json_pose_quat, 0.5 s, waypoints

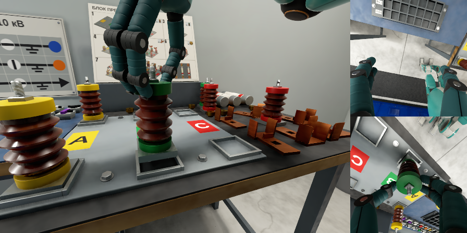R 367 -106 133, 18 10 -98, -57 82 -2, 42, tips 0 -30 145, 12 30 146, -12 29 146. L 478 406 298, 0 0 -100, 0 -100 0, 126, tips 0 75 145, 12 -74 147, -12 -74 147. Base. Camera 180 -43 144, 85 -44 -30, -46 -89 0
{"right": {"position": [0.367, -0.106, 0.133], "rotation": [0.101, -0.298, 0.949, 0.023], "gripper": 0.042, "thumb": [0.000, -0.030, 0.145], "index": [0.012, 0.030, 0.146], "middle": [-0.012, 0.029, 0.146]}, "left": {"position": [0.478, 0.406, 0.298], "rotation": [0.001, -1.000, -0.001, 0.002], "gripper": 0.126, "thumb": [0.000, 0.075, 0.145], "index": [0.012, -0.074, 0.147], "middle": [-0.012, -0.074, 0.147]}, "base": [0.000, 0.000, 0.000]}

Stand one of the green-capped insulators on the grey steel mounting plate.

{"right": {"position": [0.361, -0.105, 0.116], "rotation": [0.098, -0.298, 0.949, 0.025], "gripper": 0.028, "thumb": [0.000, 0.001, 0.132], "index": [0.012, 0.005, 0.138], "middle": [-0.012, 0.005, 0.139]}}
